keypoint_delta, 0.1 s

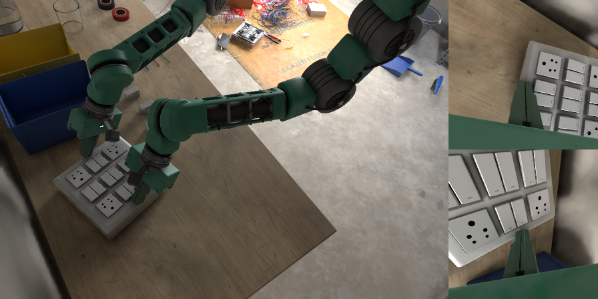R -256 725 437, -32 87 -38, -55 -49 -67, 0. L -112 725 319, -32 87 -38, -77 0 64, 0. Camera 783, 11 82 56, 99 -13 0

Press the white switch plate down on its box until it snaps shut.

R500501500502501503502501503 L500501500502501503502501503
